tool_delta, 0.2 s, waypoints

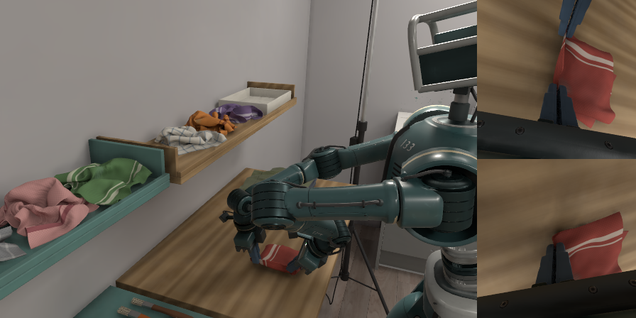R 59 675 1017, 23 96 15, 39 -24 89, 2. L 159 675 975, -45 79 42, 40 -25 88, 3. Base. Camera 1509, 0 33 94, 100 -1 0

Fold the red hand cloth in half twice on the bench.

R489479491503499499498 L503482490507500504497 B500500500
